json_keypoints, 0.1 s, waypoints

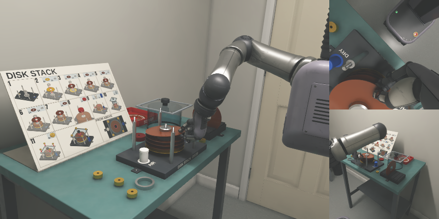R 414 29 92, 88 -8 -47, -47 4 -88, 0, tips 13 33 104, 20 44 106, 6 44 106, -9 36 47. Base. Camera 33 727 388, 52 -81 -27, -83 -55 5
{"arm": {"points": [308.1, 38.5, 148.4, 418.4, 28.3, 101.1, 409.1, 29.2, 83.4], "thumb": [13.0, 33.1, 103.9], "index": [19.7, 43.8, 105.9], "middle": [5.5, 43.6, 105.8], "ring": [-9.1, 36.1, 46.6]}, "base": [0.0, 0.0, 0.000]}

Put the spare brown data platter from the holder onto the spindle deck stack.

{"arm": {"points": [308.5, 38.7, 148.6, 418.7, 28.5, 101.2, 409.4, 29.4, 83.5], "thumb": [13.0, 31.9, 103.9], "index": [19.7, 44.7, 105.7], "middle": [5.4, 44.6, 105.6], "ring": [-9.1, 36.1, 46.5]}, "base": [0.6, -0.1, 0.000]}
